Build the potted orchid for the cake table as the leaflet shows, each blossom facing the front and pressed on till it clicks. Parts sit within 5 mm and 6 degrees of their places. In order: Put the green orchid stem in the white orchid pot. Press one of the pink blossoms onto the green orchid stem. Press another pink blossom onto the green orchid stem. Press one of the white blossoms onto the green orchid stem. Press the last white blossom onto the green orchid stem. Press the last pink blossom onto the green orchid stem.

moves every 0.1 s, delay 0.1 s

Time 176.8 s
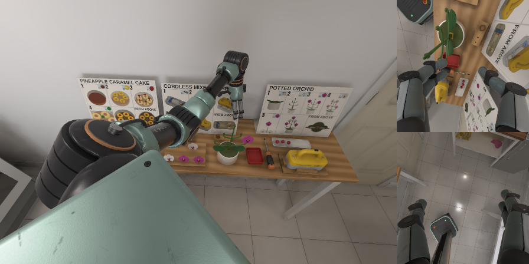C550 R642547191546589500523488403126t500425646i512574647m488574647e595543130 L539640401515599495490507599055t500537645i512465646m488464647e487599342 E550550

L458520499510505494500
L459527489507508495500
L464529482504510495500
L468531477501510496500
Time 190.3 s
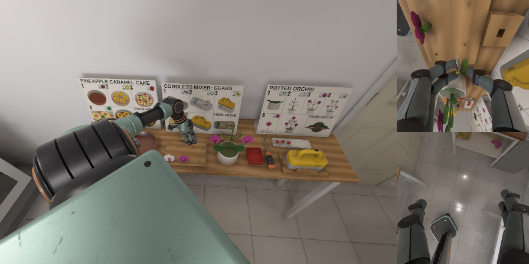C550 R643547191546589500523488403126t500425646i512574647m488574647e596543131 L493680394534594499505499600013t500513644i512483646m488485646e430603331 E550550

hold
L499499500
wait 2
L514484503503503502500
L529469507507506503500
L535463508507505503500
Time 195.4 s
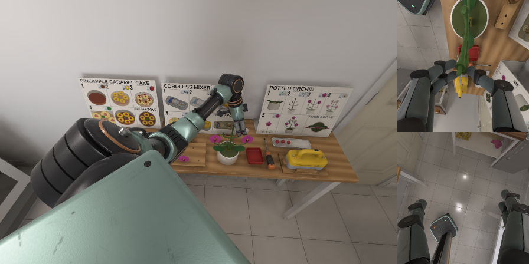C550 R642547191546589500523488403126t500425646i512574647m488574647e596543131 L548651383532594487510510599018t500516645i512480646m488483647e476612333 E550550

Lt500514500i500488500m500488500
Lt500519500i500484500m500483500
Li500488500
Lt500509500m500491500
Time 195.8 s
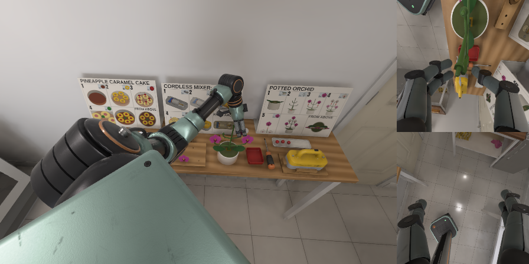C550 R642547191546589500523488403126t500425646i512574647m488574647e596543131 L548651383532594487510510599045t500531645i512468647m488470647e476612333 E550550

hold
L495497500501500500500
L489493499503501500500
L477494498505503501500
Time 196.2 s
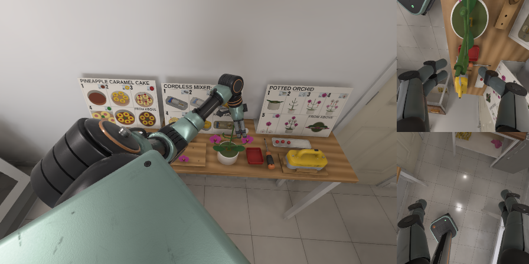C550 R642547191546589500523488403126t500425646i512574647m488574647e595543131 L547650383532594488510509599055t500536645i512465646m488464647e474612333 E550550

L464501498507505502500
L455508498508506502500
L450513498508506502500
L449515499506505501500
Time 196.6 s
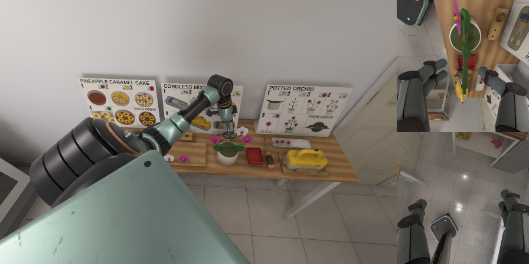C550 R642547191546589500523488403126t500425646i512574647m488574647e596543131 L532651382529596496517499598055t500536645i512465646m488464647e454612332 E550550

L447518499504504501500
L449519498501502500500
L449520497498500499500
L450520497496498499500
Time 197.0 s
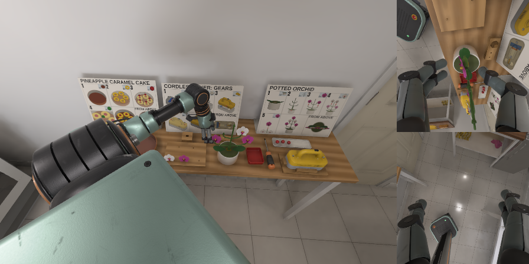C550 R643547191546589500523488403126t500425646i512574647m488574647e596543131 L510660382528596500522494597055t500536645i512465646m488464647e429600332 E550550

L449521497495497499500
L449521496494495498500
L450520495493494498500
L449520495494494498500
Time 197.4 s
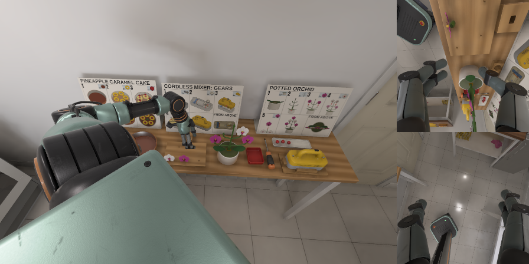C550 R643547191546589500523488403126t500425646i512574647m488574647e596543131 L488669380530595494516502599055t500536645i512465646m488464647e414581335 E550550

L451520494496495498500
L451520493498496499500
L452519493499497499500
L462515495500498499500
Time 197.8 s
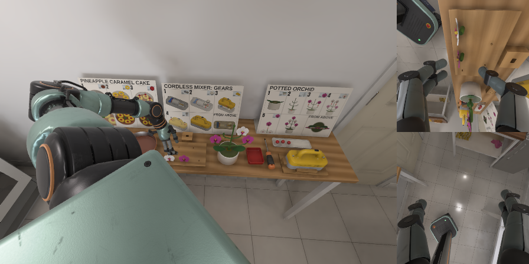C550 R643547191546589500523488403126t500425646i512574647m488574647e596543131 L469677378532594491509506599055t500536645i512465646m488464647e411571337 E550550

L482506497
hold
hold
hold
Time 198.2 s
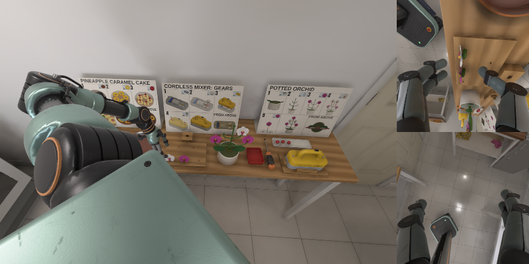C550 R643547191546589500523488403126t500425646i512574647m488574647e596543131 L460681377534594492508506600055t500536645i512465646m488464647e411567337 E550550

hold
hold
hold
L500499498
hold
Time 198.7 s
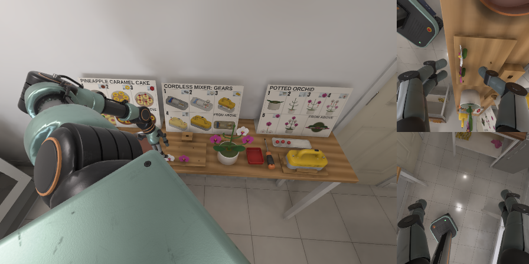C550 R643547191546589500523488403126t500425646i512574647m488574647e596543131 L460681377533594491508506599055t500536645i512465646m488464647e411567337 E550550

hold
hold
L500506499500499500500t500496500i500505500m500505500
L501513499500499499500
L502517498500499499500t500496500i500505500m500505500
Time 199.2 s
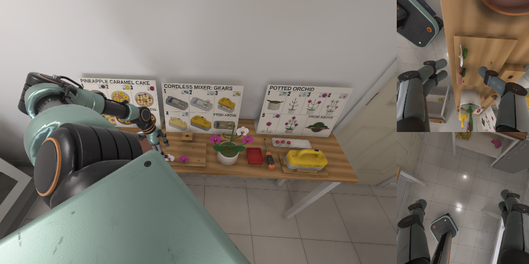C550 R643547191546589500523488403126t500425646i512574647m488574647e596543131 L460683376534594491507507600052t500535645i512466646m488466647e409574333 E550550

L502518497t500496500i500505500m500505500
L503518498501499500500t500496500i500505500m500505500
L503516499t500496500i500505500m500505500
L502513499t500496500i500505500m500505500
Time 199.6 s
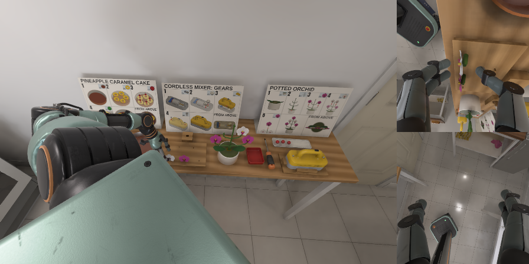C550 R643547191546589500523488403126t500425646i512574647m488574647e596543131 L461691376534594492506506600041t500530645i512472646m488472647e411588326 E550550

L501510498t500496500i500505500m500505500
L501507499t500496500i500505500m500505500
L500504499t500496500i500505500m500505500
Lt500496500i500505500m500505500
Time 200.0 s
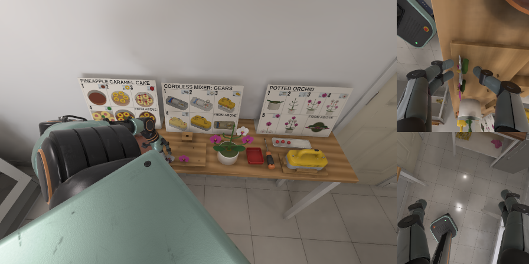C550 R643547191546589500523488403126t500425646i512574647m488574647e596543131 L462695376534594492506506600031t500525645i512478646m488478647e412593324 E550550

Lt500496500i500505500m500505500
Lt500496500i500505500m500505500
Lt500496500i500505500m500505500
Lt500496500i500505500m500505500
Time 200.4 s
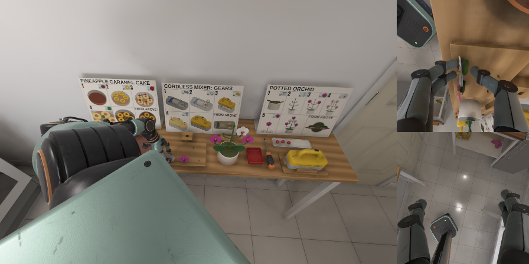C550 R643547191546589500523488403126t500425646i512574647m488574647e596543131 L462696376534594493506506600020t500521645i512484646m488483647e412593324 E550550

L500498500t500496501i500505500m500505500
L500494500t500501500i500501499m500501499
L499489500t500488495i500510496m500510496
L499485500t500475487i500519491m500519491
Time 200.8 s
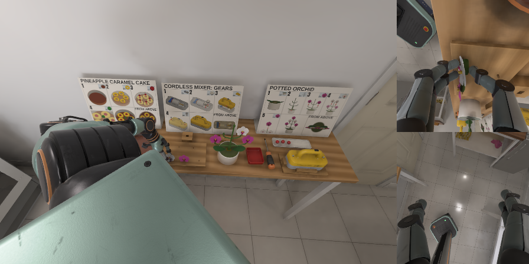C550 R643547191546589500523488403126t500425646i512574647m488574647e596543131 L462694376534594493506506600017t500520646i512486647m488486647e411590325 E550550

L500482500t500467481i500525487m500525487
L501478500t500469482
L502477499t500470483i500525488m500526487
L502486498
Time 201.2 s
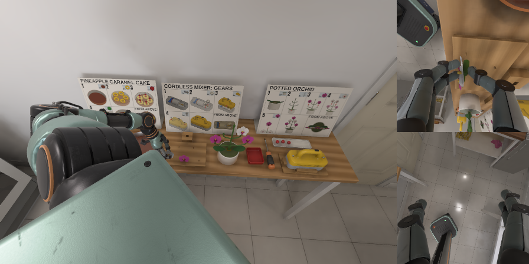C550 R643547191546589500523488403126t500425646i512574647m488574647e596543131 L462687376534594493506506600013t500516644i512487646m488486646e409580330 E550550

hold
hold
hold
hold
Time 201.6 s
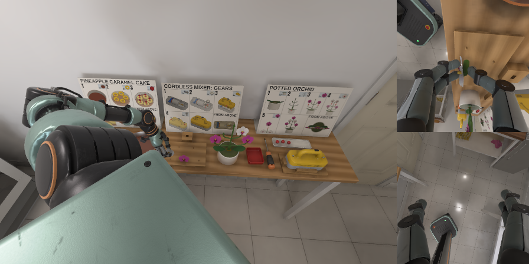C550 R643547191546589500523488403126t500425646i512574647m488574647e596543131 L463684376534594493506506600013t500516644i512487646m488486646e409574333 E550550

hold
L499499500
L498499500
hold
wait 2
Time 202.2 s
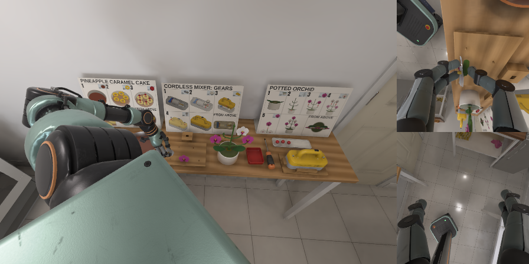C550 R643547191546589500523488403126t500425646i512574647m488574647e596543131 L463684376534594492506506600013t500516644i512487646m488486646e409574333 E550550

L517487502500503503500
L535474505500506506500
L543468507502506507500
L542469506504504506500
